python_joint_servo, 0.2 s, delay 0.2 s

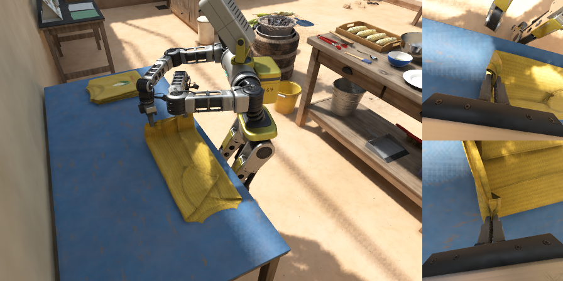R joints 84 14 -89 77 -93 84 -134, 483 -7 907, -2 8 -100, -29 95 9, 4. L joints 90 1 -98 101 -89 86 -63, 312 -61 906, -3 8 -100, -29 95 8, 8. Torso joints 405. Base. Camera 361 1191 1795, -11 -75 -65, -99 15 0
right.servo_j([1.459, 0.238, -1.555, 1.346, -1.616, 1.473, -2.334])
right.gripper.move(0.004)
left.servo_j([1.569, 0.017, -1.717, 1.762, -1.561, 1.499, -1.102])
left.gripper.move(0.008)
torso.move(0.405)
base.move(0.000, 0.000, 0.000)

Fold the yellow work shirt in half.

right.servo_j([1.512, 0.157, -1.535, 1.329, -1.590, 1.529, -2.274])
right.gripper.move(0.000)
left.servo_j([1.624, 0.129, -1.665, 1.916, -1.519, 1.527, -1.063])
left.gripper.move(0.006)
